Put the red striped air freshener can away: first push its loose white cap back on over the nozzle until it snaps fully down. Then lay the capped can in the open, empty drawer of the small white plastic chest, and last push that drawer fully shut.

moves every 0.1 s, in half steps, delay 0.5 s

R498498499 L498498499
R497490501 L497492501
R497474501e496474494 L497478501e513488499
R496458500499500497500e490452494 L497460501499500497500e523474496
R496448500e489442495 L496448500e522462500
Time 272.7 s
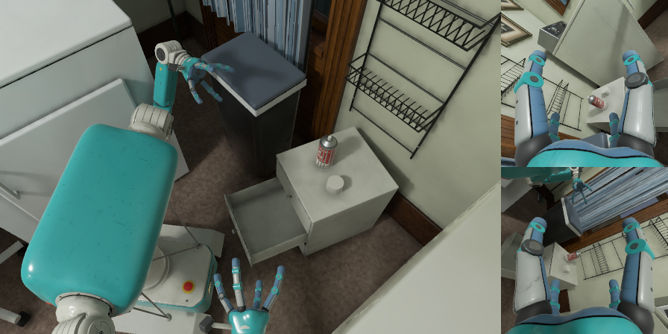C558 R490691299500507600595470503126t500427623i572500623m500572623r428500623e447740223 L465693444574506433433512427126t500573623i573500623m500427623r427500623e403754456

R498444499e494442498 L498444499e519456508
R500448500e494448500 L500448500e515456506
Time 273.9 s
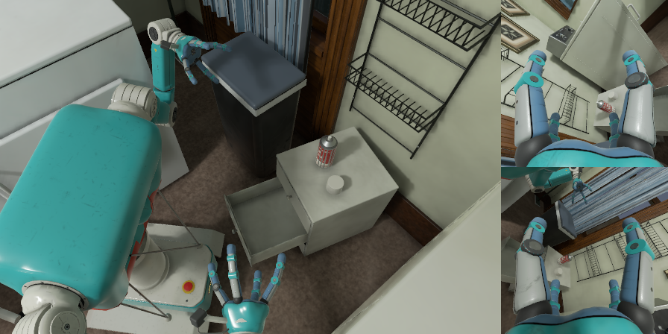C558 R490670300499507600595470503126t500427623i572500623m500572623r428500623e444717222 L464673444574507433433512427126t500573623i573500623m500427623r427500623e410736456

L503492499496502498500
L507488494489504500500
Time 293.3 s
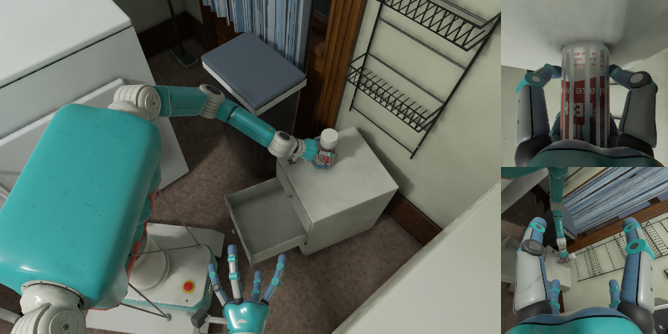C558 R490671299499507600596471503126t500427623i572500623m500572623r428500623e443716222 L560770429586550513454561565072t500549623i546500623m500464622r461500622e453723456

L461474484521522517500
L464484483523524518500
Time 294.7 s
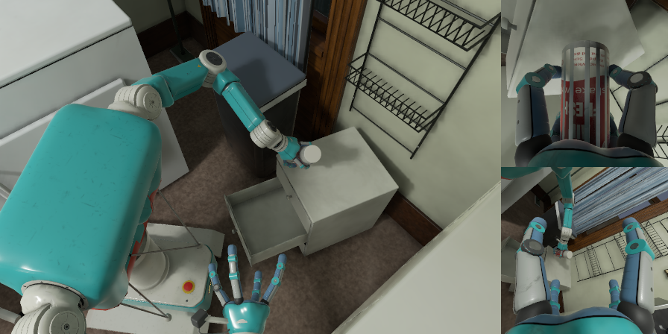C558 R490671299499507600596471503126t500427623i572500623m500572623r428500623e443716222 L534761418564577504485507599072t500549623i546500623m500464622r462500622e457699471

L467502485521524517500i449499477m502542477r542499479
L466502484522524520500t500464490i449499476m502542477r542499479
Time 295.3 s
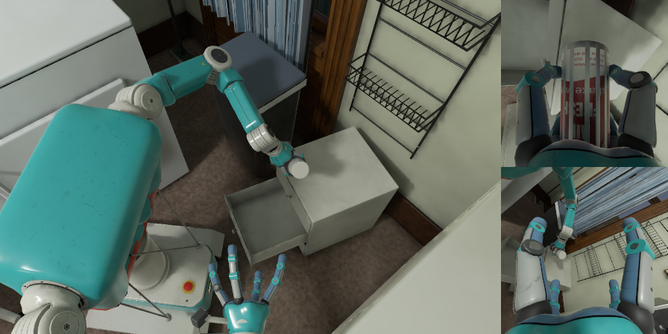C558 R490671299499507600596471503126t500427623i572500623m500572623r428500623e443716222 L524763414549587509510484598072t500549623i546500623m500464622r462500622e461695469

L467518485522524520500i449499476m503542477r542499479
L471522486522524520500i449499476m503542477r542499479
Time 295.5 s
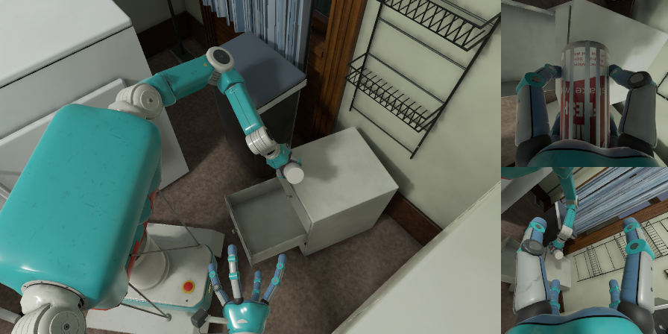C558 R490671299499507600596471503126t500427623i572500623m500572623r428500623e443716222 L521764412544589512520477595072t500549623i546500623m500464622r462500622e463695468

L471528486520524519500i449499476m503542477r542499479
L470538488521522517500i449499476m503542477r542499479
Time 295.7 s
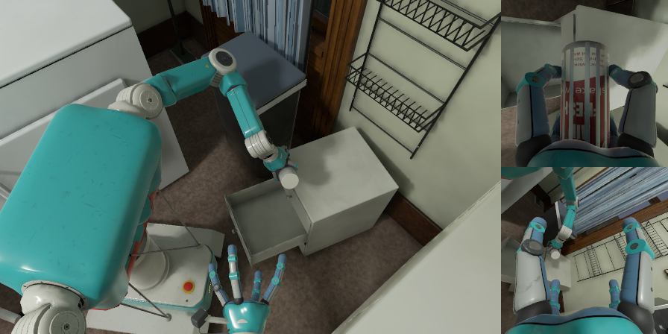C558 R490671299499507600596471503126t500427623i572500623m500572623r428500623e443716222 L517765411539591515530472591071t500549623i546500623m500464622r462500622e465695466

L470550488521522517500i449499476m503542477r542499479e520528461
L475562488520524519500i449499476m503542477r542499479
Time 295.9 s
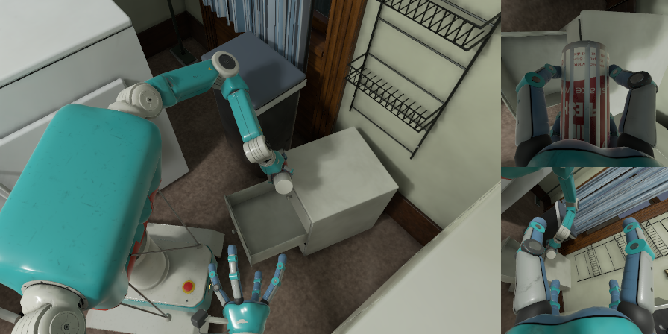C558 R490671299499507600596471503126t500427623i572500623m500572623r428500623e443716222 L513767409535592520540467585071t500549623i546500623m500464622r462500622e468696464

L479574489522524520500i449499476m503542477r542499479
L479584489521524517500i449499476m503542477r542499479
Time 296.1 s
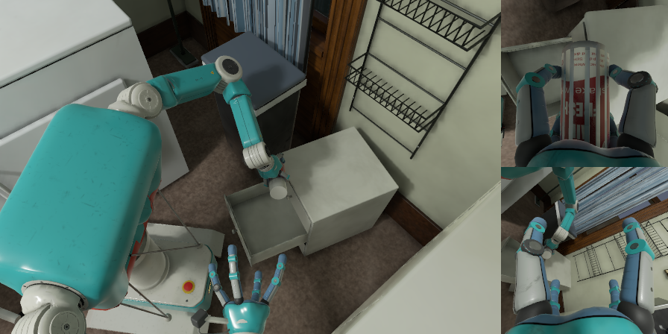C558 R490671299499507600596471503126t500427623i572500623m500572623r428500623e443716222 L510770408530592524551463578071t500549623i546500623m500464622r462500622e470698461

L479586489521524517500i449499476m503542477r542499479
L478582491519522516500i449499476m503542477r542499480
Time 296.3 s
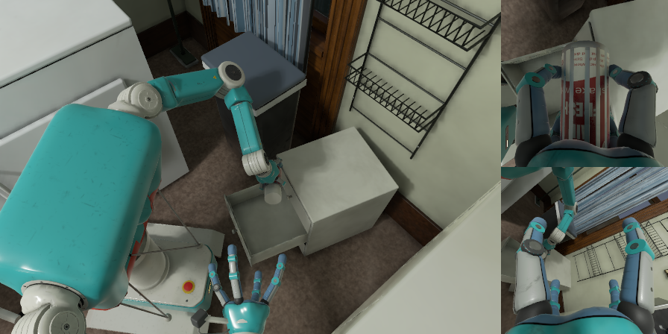C558 R490671299499507600596471503126t500427623i572500623m500572623r428500623e443716222 L507775407526592529559461570071t500549623i546500623m500464622r462500622e472701457

L480570492517518516500i449499476m503542477r542499480
L485552494513514512500i449499476m503542477r542498480
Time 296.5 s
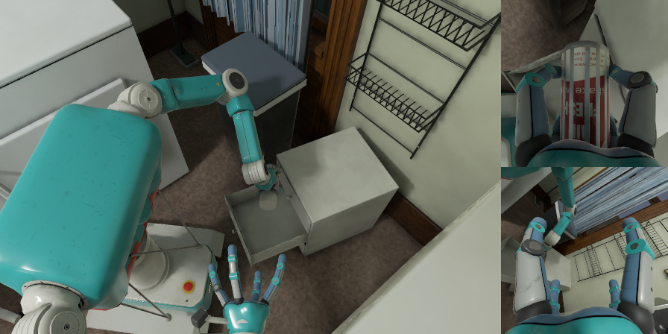C558 R490671299499507600596471503126t500427623i572500623m500572623r428500623e443717222 L504785406521591536570460559071t500549623i546500623m500464622r462500622e474707450

L491530494508510507500i449499476m503542477r542498480
L496514498i449499476m503542477r542498480
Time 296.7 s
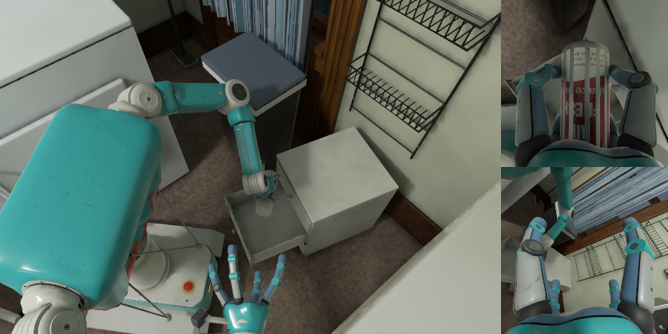C558 R490671299499507600596471503126t500427623i572500623m500572623r428500623e443717222 L502795404519589542578460549071t500549623i546500623m500464622r462500622e475712444

Li448499476m504542477r542498480
L500496500500500500500i448498476m504542477r542498480
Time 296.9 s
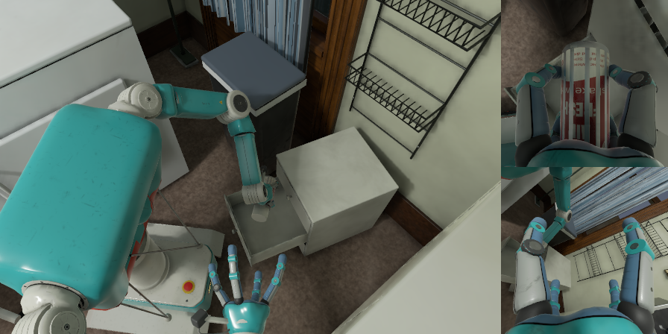C558 R490671299499507600596471503126t500427623i572500623m500572623r428500623e443717222 L500803404517587547583462541071t500549623i546500623m500464622r462500622e475717438

Li448498476m504542477r542498480
Li448498476m504542477r541498480
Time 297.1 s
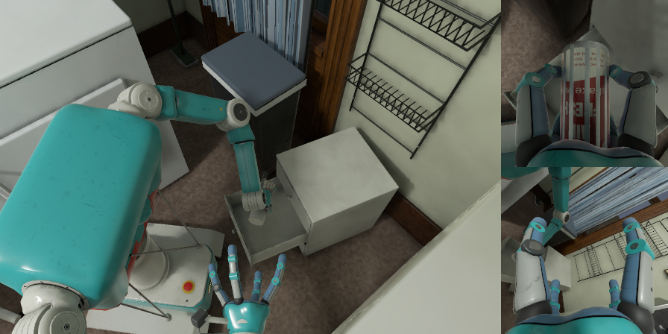C558 R490671299499507600596471503126t500427623i572500623m500572623r428500623e443717222 L499807403516586549585463537071t500549623i546500623m500464622r462500622e474719436

Li448498476m504542477r541498480
L498498499i448498476m504542477r541498480
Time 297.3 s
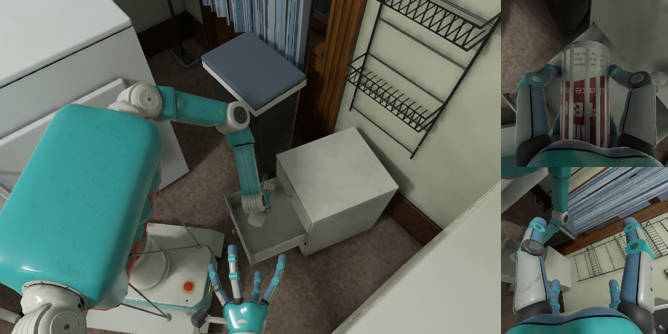C558 R490671299499507600596471503126t500427623i572500623m500572623r428500623e443716222 L499808403516586549586464535071t500549623i546500623m500464622r462500622e474720434

L498508499i448498476m504542477r541498480
L498522499i448498475m504542477r541498480
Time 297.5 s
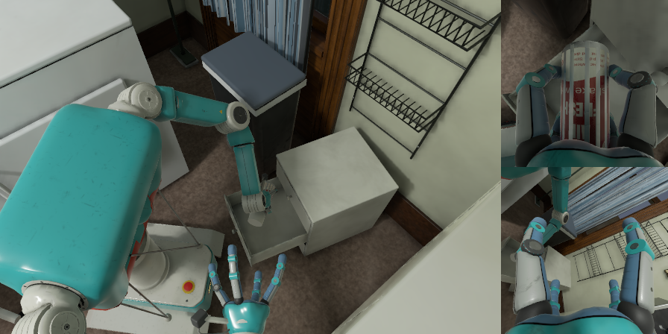C558 R490671299499507600596471503126t500427623i572500623m500572623r428500623e443716222 L499808403516586549586464535072t500549623i546500623m500464622r462500622e474720434

L498542499i448498475m504543477r541498480
L496558498i448498476m504543477r541498481
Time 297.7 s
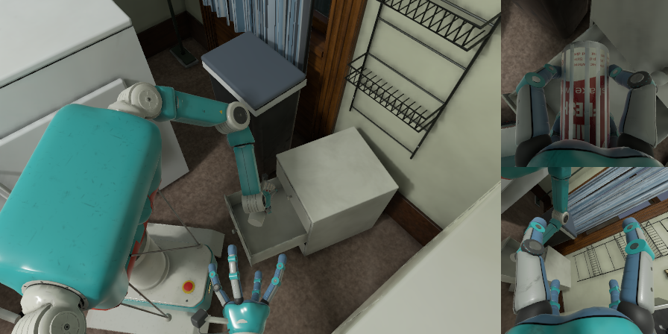C558 R490671299499507600596471503126t500427623i572500623m500572623r428500623e443717222 L499808403516586549586464535072t500549623i546500623m500464622r462500622e474720434

L494568498i448498476m504543477r541498481
L496572498i448498475m504542477r541498481
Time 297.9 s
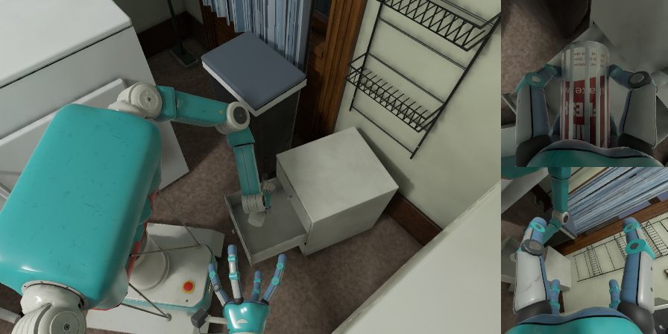C558 R490671299499507600596471503126t500427623i572500623m500572623r428500623e443717222 L499809403516586549586464535072t500549623i546500623m500464622r462500622e474720434

L496570500i448498475m504542477r541498481
L496560498i448498475m504543477r541498481
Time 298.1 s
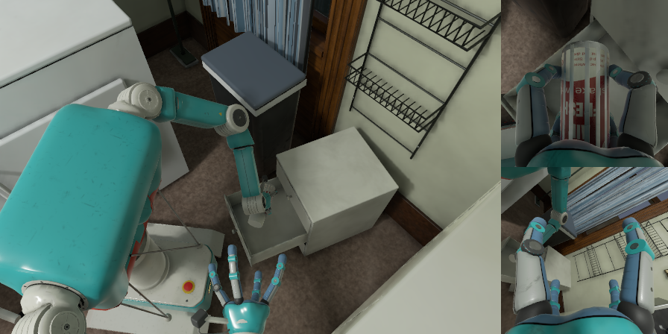C558 R490671299499507600596471503126t500427623i572500623m500572623r428500623e443717222 L499812403516586549586464535072t500549623i546500623m500464622r462500622e474721432

L496546498i448498476m504543477r541498481
L498530499i448498476m504543477r541498481
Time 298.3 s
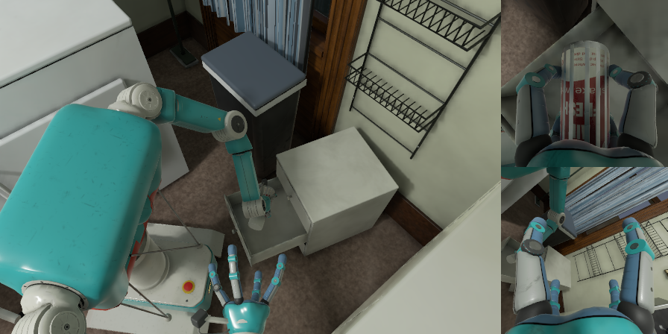C558 R490671299499507600596471503126t500427623i572500623m500572623r428500623e443717222 L499822403516586549586464535071t500549623i546500623m500464622r462500622e470727427

L499520502t500465490i448498475m504543477r541498481
L500514500i448498475m504543477r541498481
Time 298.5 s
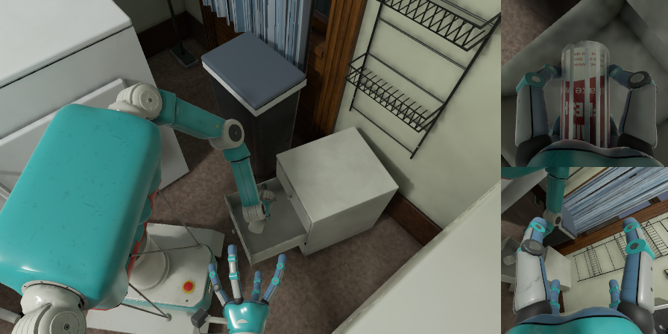C558 R490671299499507600596471503126t500427623i572500623m500572623r428500623e443717222 L498828403516586549586464535071t500549623i546500623m500464622r462500622e469729424

Li448498475m504543477r541498481
Li448498475m504543477r541498481
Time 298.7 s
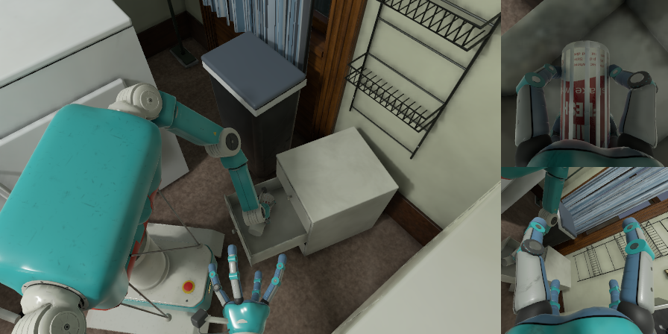C558 R490671299499507600596471503126t500427623i572500623m500572623r428500623e443717222 L498835403516586549586464535071t500549623i546500623m500464622r462500622e466733418

Li448498475m504543477r541498481
L500496500t500465491i448498475m504543477r540498482
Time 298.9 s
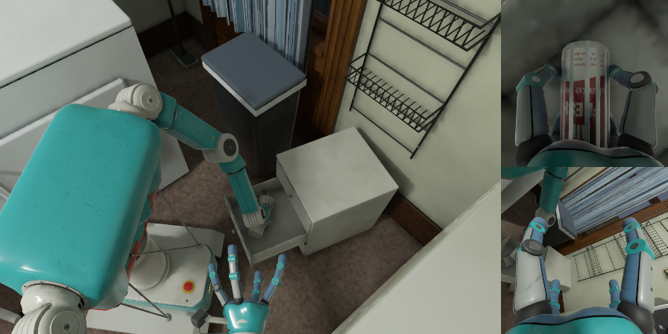C558 R490671299499507600596471503126t500427623i572500623m500572623r428500623e443717222 L498838403516586549586464535071t500549623i546500623m500464622r462500622e464735414

L500496500i448498475m504543477r540498482
Lt500467492i452498479m505539480r538498483
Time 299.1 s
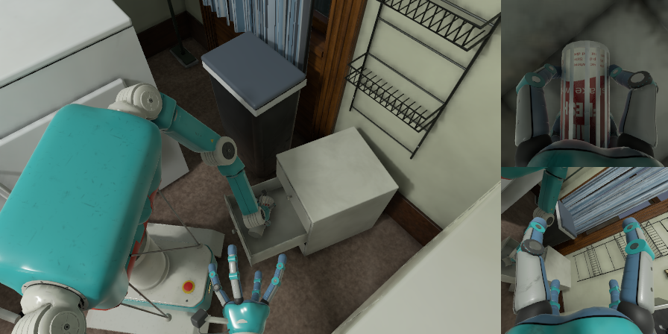C558 R490671299499507600596471503126t500427623i572500623m500572623r428500623e443717222 L498840403516586549586464535071t500549623i546500623m500464622r462500622e463736412

Lt500470494i455498483m505536484r534498487
L499496502t500478497i466498491m502527491r525498493
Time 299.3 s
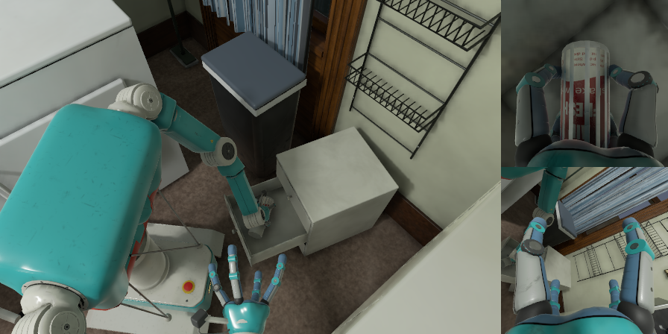C558 R490671299499507600596471503126t500427623i572500623m500572623r428500623e443717222 L498840403516586549586464535071t500549623i546500623m500464622r462500622e463736411

L500496500t500492500i488499499m502510498r509499499
Lt500501500i501500500m500499500r499500500
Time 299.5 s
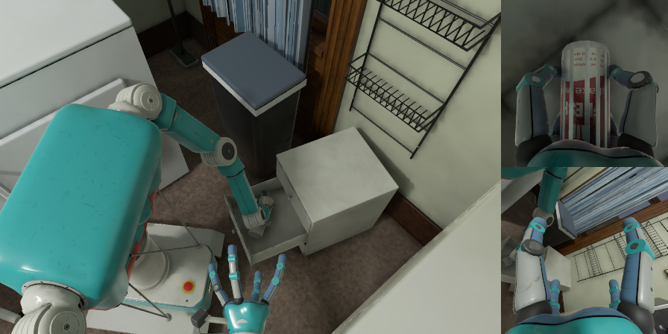C558 R490671299499507600596471503126t500427623i572500623m500572623r428500623e443717222 L498840403516586549586464535071t500549623i546500623m500464622r462500622e463736411

L501494498t500502500i502500500m500499500r499500500
L500492500t500503500i503500500m500498500r498500500
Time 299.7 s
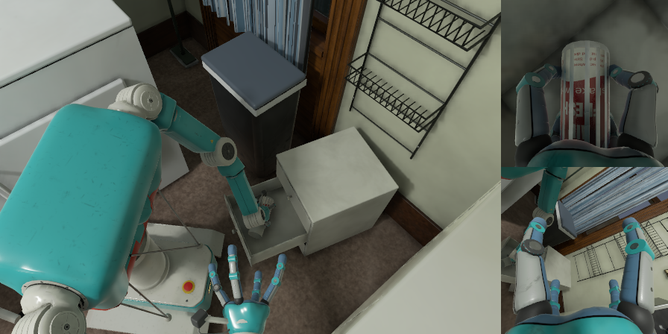C558 R490671299499507600596471503126t500427623i572500623m500572623r428500623e443717222 L498840403516586549586464535072t500549623i546500623m500464622r462500622e463736411

L500492500t500504500i503500500m500498500r498500500
L500492500t500511500i512500500m500481500r483500500
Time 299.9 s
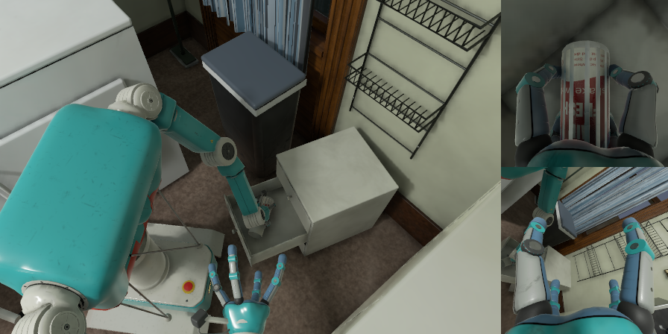C558 R490671299499507600596471503126t500427623i572500623m500572623r428500623e443717222 L498840403516586549586464535072t500550623i546500623m500464622r461500622e463736411

Lt500509500i509500500m500477499r480500499
L499492497t500504500m500477498r481500499
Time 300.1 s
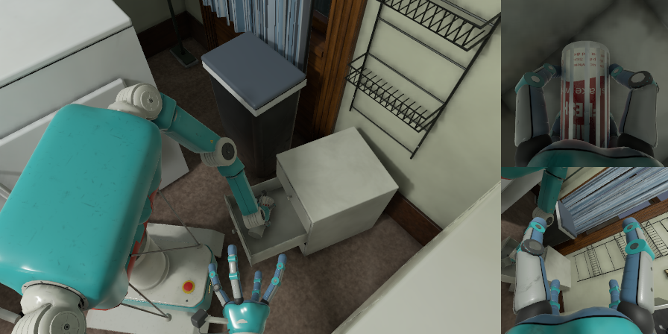C558 R490671299499507600596471503126t500427623i572500623m500572623r428500623e443717222 L498840403516586549586464535076t500551623i548500623m500462623r460500623e462736411

L498490499t500498500m500492499r493500499
L498488499m500501500r498500500
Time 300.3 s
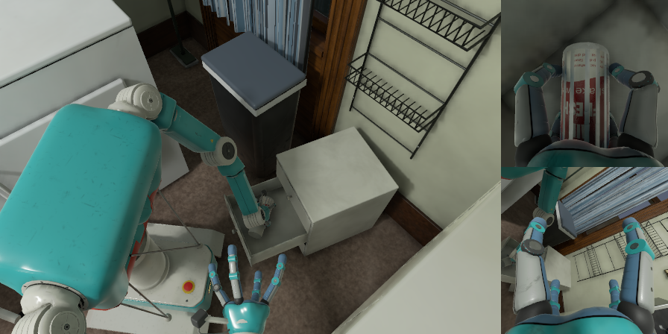C558 R490671299499507600596471503126t500427623i572500623m500572623r428500623e443717222 L498840403516586549586464535079t500553623i549500623m500460623r458500623e463736412

L499478493m500505501r503500500
L496468483
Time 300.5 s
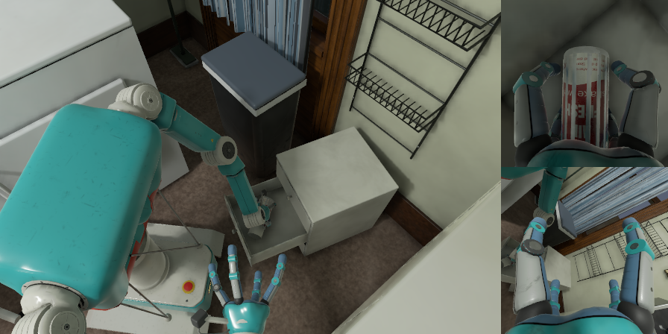C558 R490671299499507600596471503126t500427623i572500623m500572623r428500623e443717222 L498839403516586549586463535093t500559623i555500623m500452624r450500623e463736412

L491452475
L488436471500504500500e525474528
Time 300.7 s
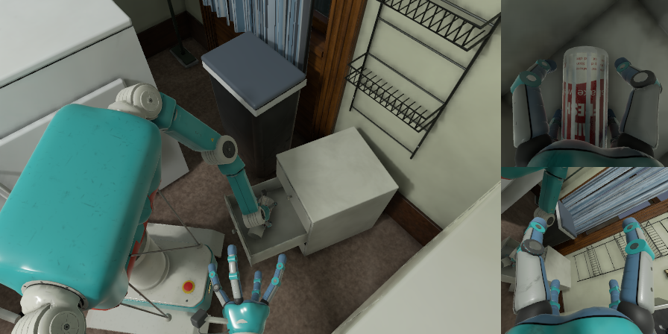C558 R490671299499507600596471503126t500427623i572500623m500572623r428500623e443717222 L498839403516586549586464535110t500561623i558500623m500437622r439500623e463735413

L489420474501510498500e531464536
L487410478503516499500e532460543
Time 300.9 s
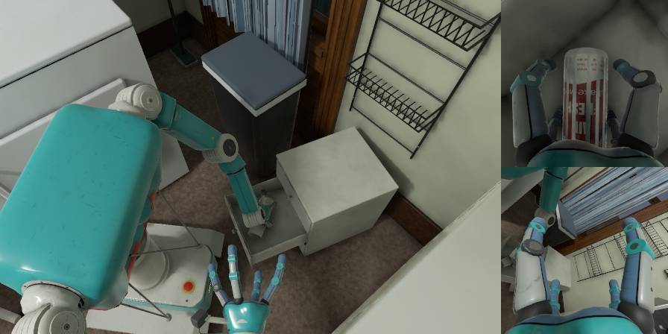C558 R490671299499507600596471503126t500427623i572500623m500572623r428500623e443717222 L498837402516586549586464535106t500559623i558500623m500440623r439500623e464734415

L483404484503524499500
L479406487503530499500
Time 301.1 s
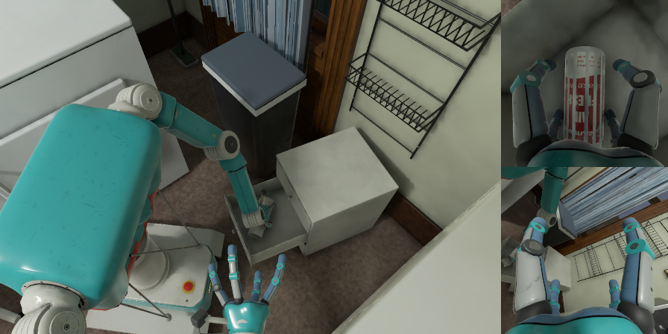C558 R490671299499507600596471503126t500427623i572500623m500572623r428500623e443717222 L497834400516586549586464535104t500559623i558500623m500441623r440500623e465734416

L470426483501536498500
L458452476503538499500
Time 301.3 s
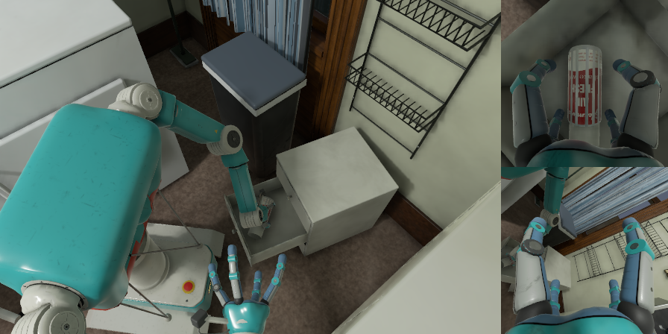C558 R490670299499507600595470503126t500427623i572500623m500572623r428500623e443716222 L496826397518586549587463533104t500559623i558500623m500441623r441500623e468731419

L449476471503538499500
L448494468503538499500
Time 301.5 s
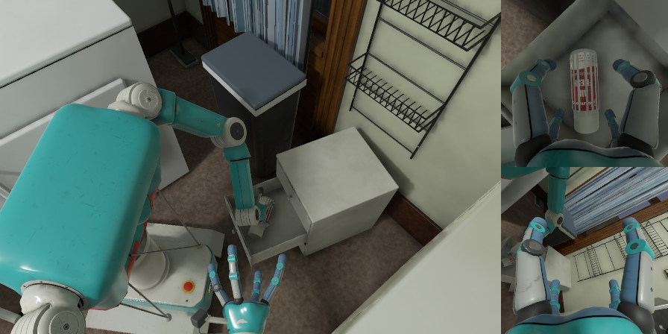C558 R490671299499507600596471503126t500427623i572500623m500572623r428500623e443717222 L494814395523585548589462524104t500559623i558500623m500441623r441500623e473725427

L448504468503538499500
L449510471503538499500
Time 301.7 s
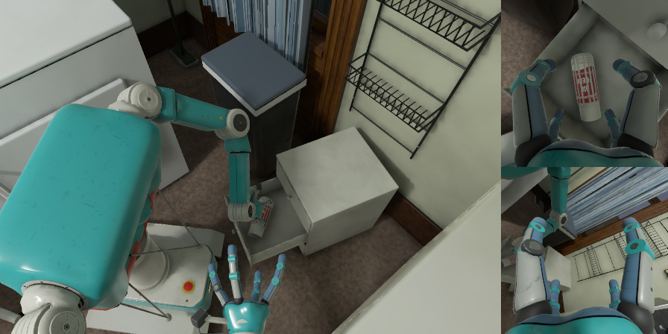C558 R490671299499507600596471503126t500427623i572500623m500572623r428500623e443717222 L493807394528584546591461516104t500559623i558500623m500441623r441500623e474722429

L453518472501540498500
L460530477501538498500
